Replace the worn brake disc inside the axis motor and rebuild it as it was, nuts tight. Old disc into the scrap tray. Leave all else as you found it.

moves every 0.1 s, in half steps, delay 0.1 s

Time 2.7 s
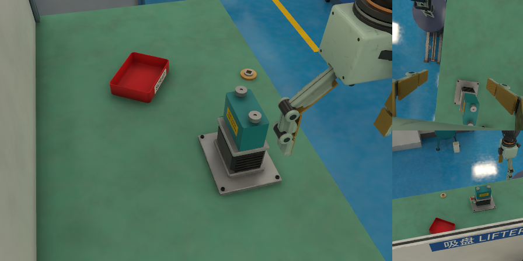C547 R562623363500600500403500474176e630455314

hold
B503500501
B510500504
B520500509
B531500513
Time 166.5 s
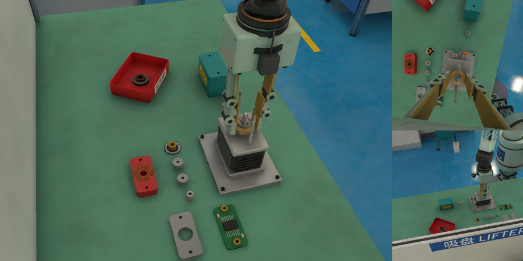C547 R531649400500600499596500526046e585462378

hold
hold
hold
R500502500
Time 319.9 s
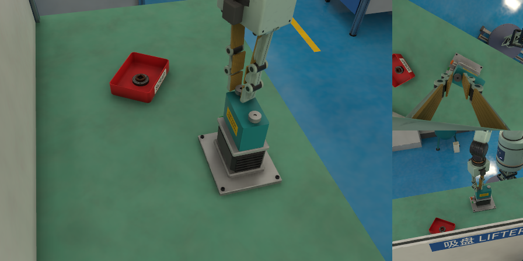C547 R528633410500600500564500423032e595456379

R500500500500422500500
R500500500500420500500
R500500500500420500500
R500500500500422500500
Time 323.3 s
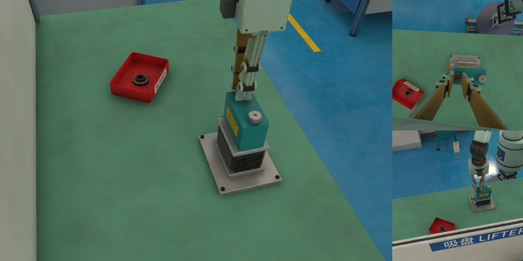C547 R528633409500600500510500401024e595456379

R498500501500580500500
R498500501500580500500
R498500501500580500500
R498500501501578502500
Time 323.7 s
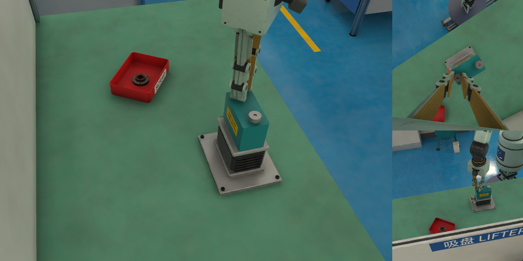C547 R528633409500600500452500412024e594456379

R498500501501578502500
R498500501500580500500
R498500501498580501500
R498500501500580500500
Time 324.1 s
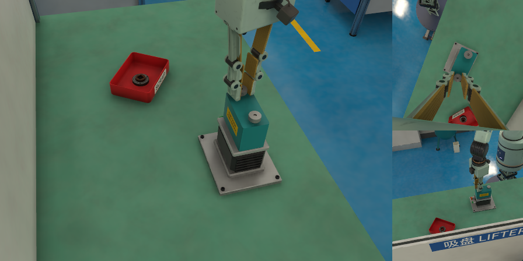C547 R528633409500600500411500455024e594456379

R500500500501580502500
R500500500501578502500
R500500500500578500500
R498500501498580501500
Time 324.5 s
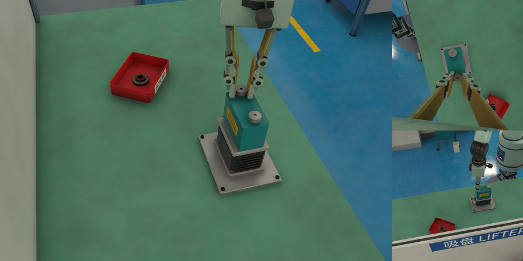C547 R528633409500600501401500513024e595456378

R500500500498580501500
R501500502500580500500
R500500500502578499500
R500500500500578500500
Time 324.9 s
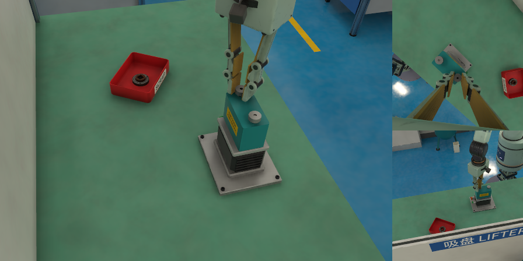C547 R528633409500600500426500568024e595456379

R500500500498580501500
R500500500500580500500
R500500500502578499500
R500500500500578500500
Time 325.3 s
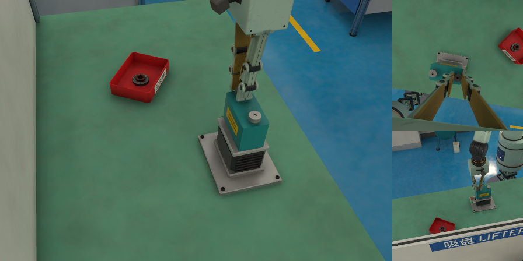C547 R528633409500600500477500597024e595456379

R500500500500564503510
R500500500500534500507
hold
hold
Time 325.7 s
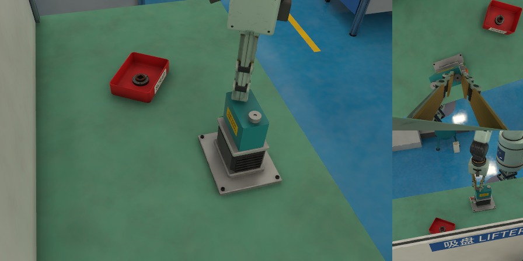C547 R528633409500600500522500598032e595456379

R500500500500484500500
R500500500500452500500
R500500500500428500500
R500500500500420500500
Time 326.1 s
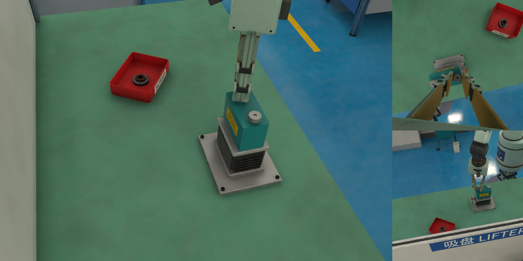C547 R528633409500600500506500600032e594456379

R500500500500420500500
R500500500500422500500
R500500500500422500500
R500500500500420500500
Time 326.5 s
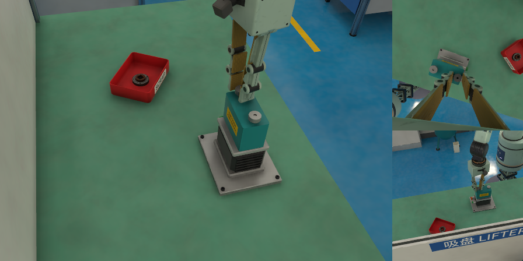C547 R528633409500600500448500586032e594456379

R500500500500420500500
R500500500500420500500
R500500500500422500500
R500500500500422500500
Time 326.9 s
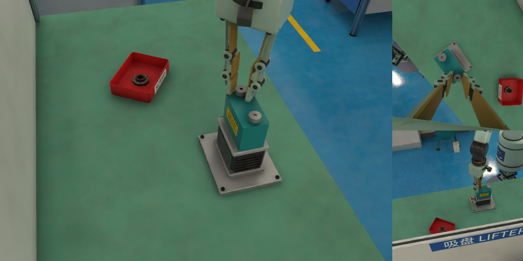C547 R528633409500600500409500541032e595456379

R500500500500422500500
R500500500500420500500
R500500500500420500500
R500500500500422500500
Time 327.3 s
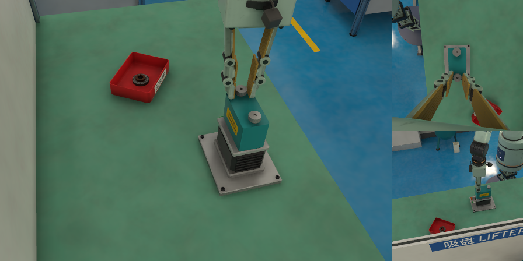C547 R528633409500600500402500482032e595456379

R500500500500422500500
R500500500500420500500
R500500500502420499500
R500500500502422499500
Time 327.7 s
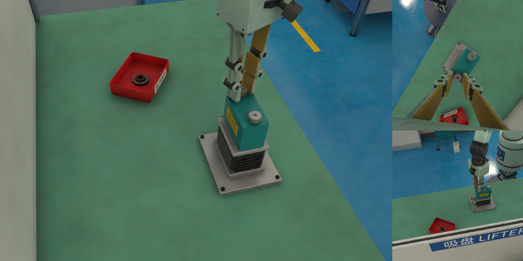C547 R528633409499600500429499429032e595456379

R500500500500422500500
R501500502500420500500
R500500500500420500500
R499500498500422500500
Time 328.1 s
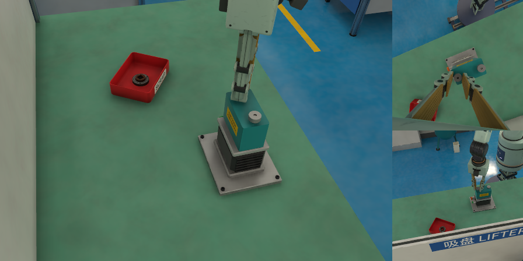C547 R528633410500600500482500402032e595456379

R500500500500422500500
R500500500500422500500
R500500500500420500500
R500500500500420500500
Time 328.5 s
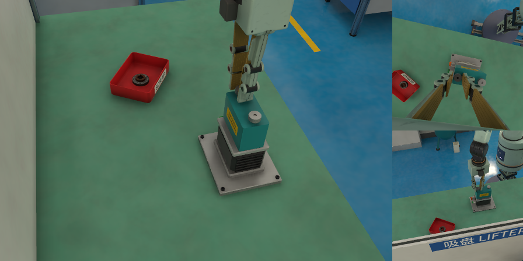C547 R528633409500600500540500409032e595456379

R500500500500422500500
R500500500500422500500
R500500500500420500500
R500500500500420500500
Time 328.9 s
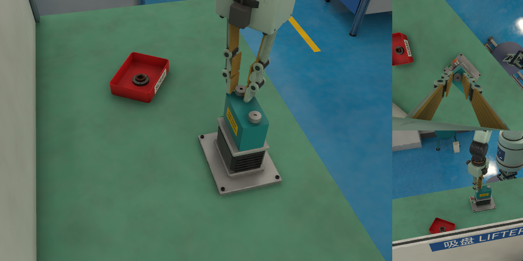C547 R528633409500600500585500448032e595456379

R500500500500422500500
R500500500500422500500
R500500500501422502500
R500500500501420502500
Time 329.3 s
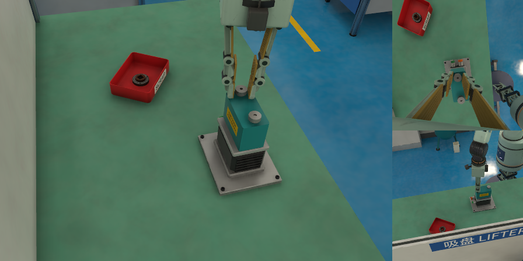C547 R528633409500600500600500505032e594456379

R500500500500426500500
R500500500500454500500
hold
hold
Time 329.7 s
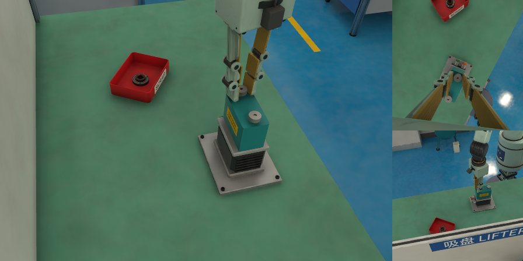C547 R528633409500600500585500553032e595456379

hold
R500500500500500500488
hold
hold
hold
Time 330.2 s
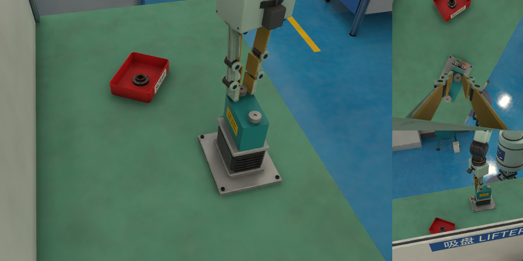C547 R528633409499600500584501554030e595456379

hold
hold
R500500500500506500493
R500500500500534500504
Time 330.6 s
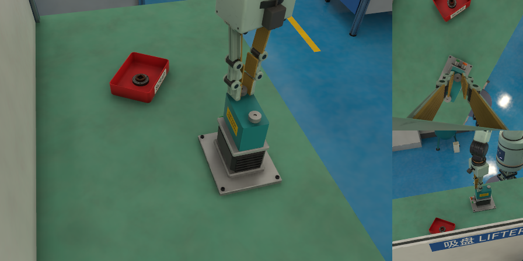C547 R528633409499600500585500553024e595456379

R500500500500564500500
R500500500500578500500
R500500500499578498500
R500500500499580498500
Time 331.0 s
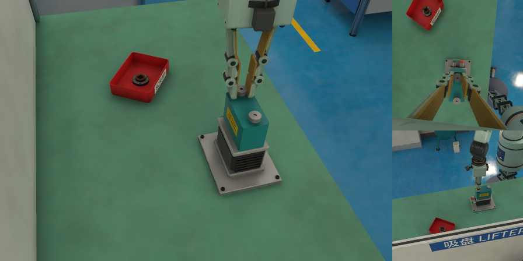C547 R528633410500600500600500509024e595456379

R500500500500580500500
R500500500500578500500
R500500500500578500500
R500500500500580500500
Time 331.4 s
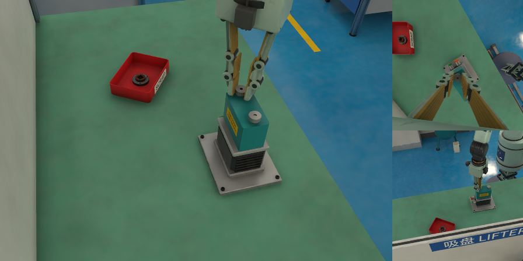C547 R528633410500600500587500451024e595456379

R500500500500580500500
R500500500500578500500
R500500500500578500500
R500500500500580500500
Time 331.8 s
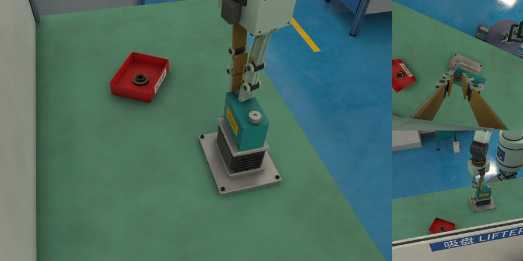C547 R528633409500600500544500410024e595456379

R500500500500580500500
R500500500500580500500
R498500501500580500500
R498500501500578500500
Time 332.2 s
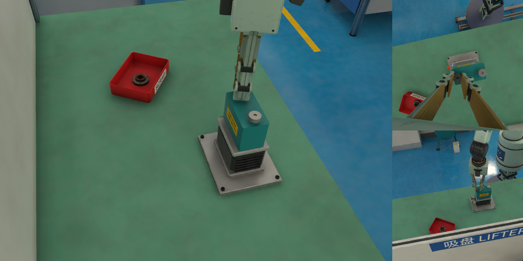C547 R528633409500600500485500401024e595456379

R498500501500578500500
R500500500500580500500
R498500501500580500500
R498500501500580500500
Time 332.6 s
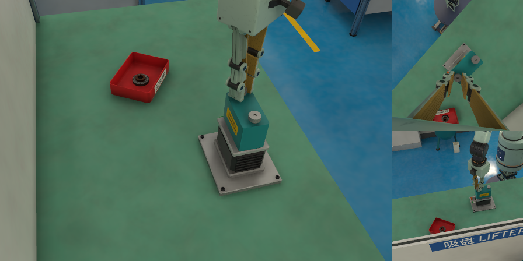C547 R528633409500600500431500427024e594456379

R498500501500580500500
R500500500500578500500
R500500500500578500500
R500500500500580500500
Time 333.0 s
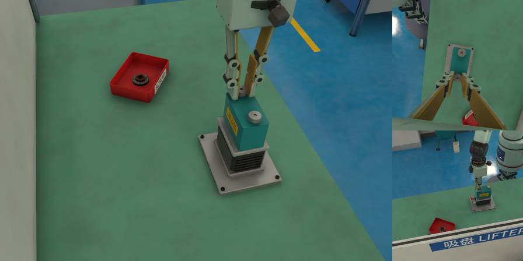C547 R528633409500600500402500479024e594456379

R500500500500580500500
R500500500500578500500
R500500500500578500500
R500500500500580500500
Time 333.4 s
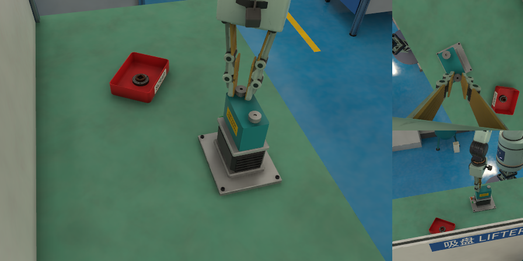C547 R528633409500600500407500538024e595456379

R500500500500580500500
R500500500500578500500
R500500500500580500500
R500500500500580500500
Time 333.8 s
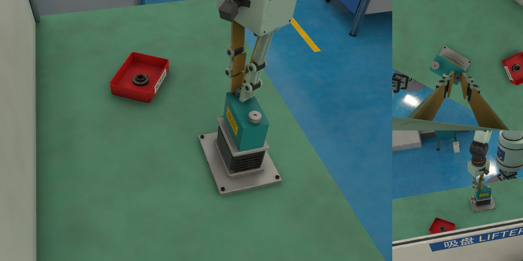C547 R528633409500600500445500584024e595456379

R500500500500580500500
R500500500500578500500
R500500500500578500510
R500500500500558500508
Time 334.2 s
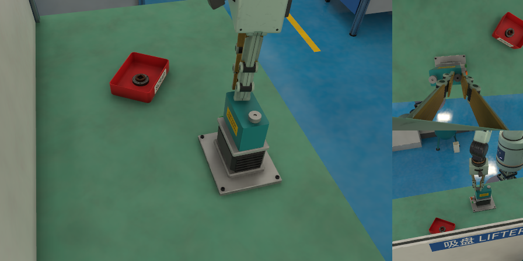C547 R528633409500600500502500600024e595456379

R500500500500526500500
R500500500500506500500
hold
R500500500500478500500
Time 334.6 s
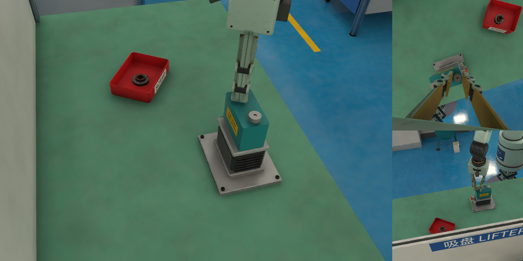C547 R528633409500600500522500598032e595456379

R500500500500446500500
R500500500500426500500
R500500500500420500500
R500500500500420500500
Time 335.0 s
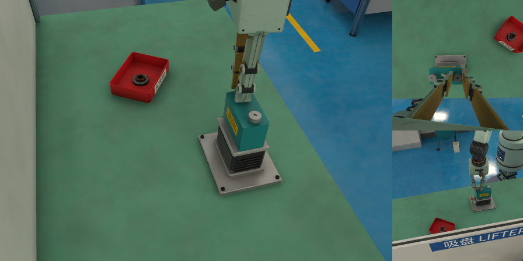C547 R528633409500600500481500598032e595456379

R500500500500420500500
R500500500500420500500
R500500500500422500500
R500500500500422500500
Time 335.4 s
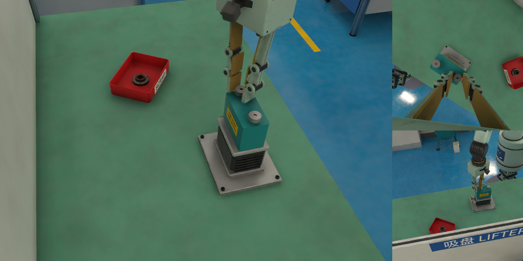C547 R528633409500600500428500569032e595456379

R500500500500420500500
R500500500500420500500
R500500500500422500500
R500500500500422500500
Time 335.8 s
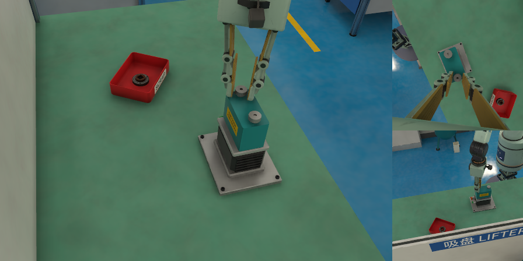C547 R528633409500600500401500516032e595456379

R500500500500420500500
R500500500500420500500
R500500500500422500500
R500500500500422500500
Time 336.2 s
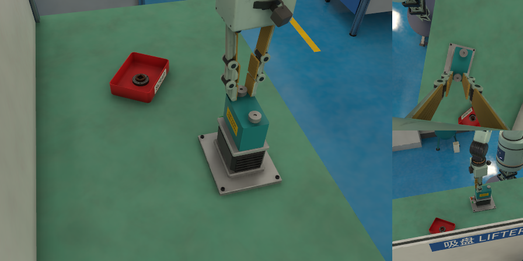C547 R528633409500600500409500458032e595456379

R500500500500420500500
R500500500500420500500
R500500500500422500500
R500500500500422500500
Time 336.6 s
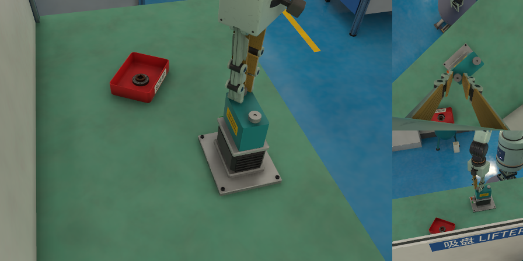C547 R528633409500600500449500414032e594456379

R500500500501420502500
R500500500501420502500
R500500500500420500500
R500502500500422500500
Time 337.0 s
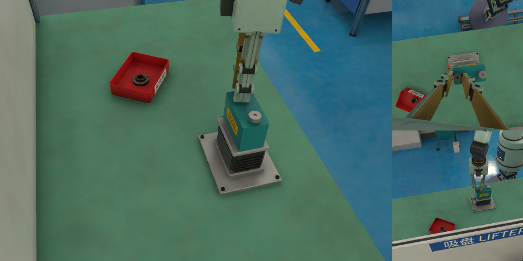C547 R528633409499600500507500400032e595456379

R500502500500422500500
R500500500500420500500
R500500500502420499500
R501500502502422499500
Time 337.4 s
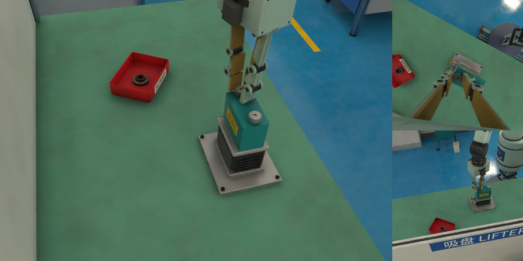C547 R528633409500600500563500422032e594456379

R500498500500422500500
R500500500500420500500
R500500500500420500500
R500500500500422500500
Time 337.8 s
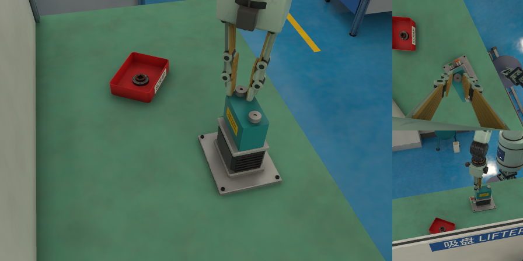C547 R528633409500600500596500471032e594456379

R500500500500422500500
R500500500500420500500
R500500500500420500500
R500500500500432500500
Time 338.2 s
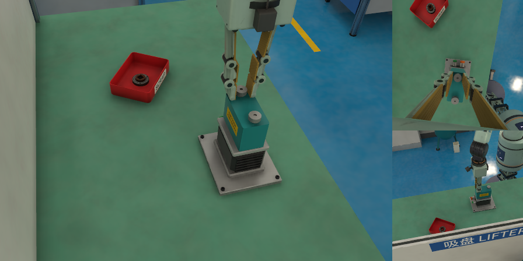C547 R528633410500600500595500531032e594456379

R500500500500462500500
hold
hold
R500500500500500500487
hold
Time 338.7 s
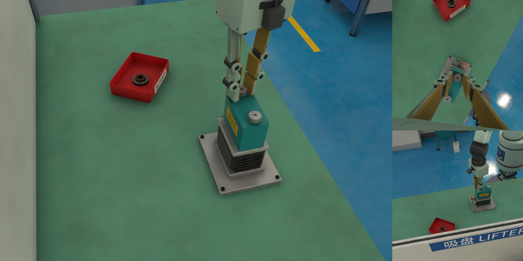C547 R528633410500600500585500553032e594456379

hold
hold
R500500500500502500500
R500500500500524500493
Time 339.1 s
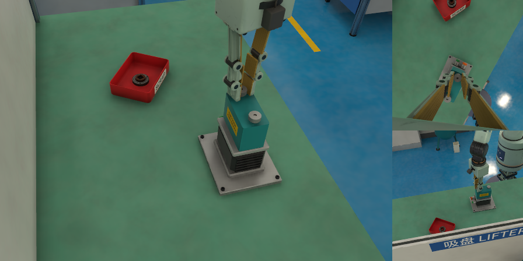C547 R528633410500600500584500554024e594456379

R500500500500556500504
R500500500500576500500
R500500500500580500500
R500500500500578500500
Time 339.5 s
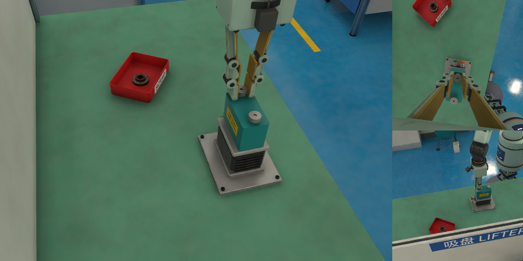C547 R528633410500600500598500520024e594456379

R500500500500578500500
R500500500500580500500
R500500500500580500500
R500500500500578500500
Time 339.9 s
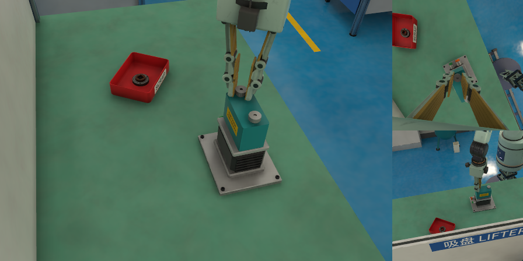C547 R528633410500600500592500461024e594456379

R500500500500578500500
R500500500500580500500
R500500500500580500500
R500500500500580500500
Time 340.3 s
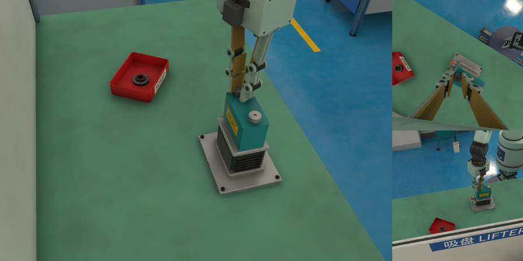C547 R528633409500600500554500416024e594456379

R500500500500578500500
R498500501500578500500
R498500501500580500500
R498500501500580500500
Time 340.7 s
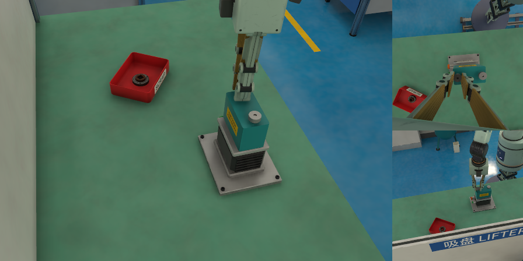C547 R528633409500600500497500400024e594456379

R498500501501578502500
R498500501501580502500
R498500501500580500500
R498500501500578500500
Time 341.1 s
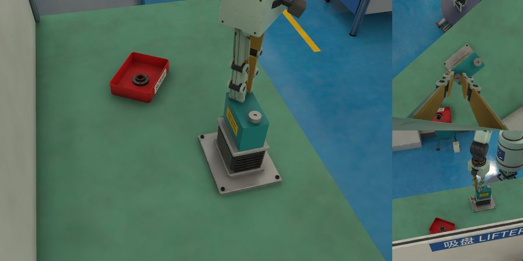C547 R528633409500600500441500420024e594456379

R498500501500578500500
R500500500501580502500
R500500500500580500500
R500500500500580500500
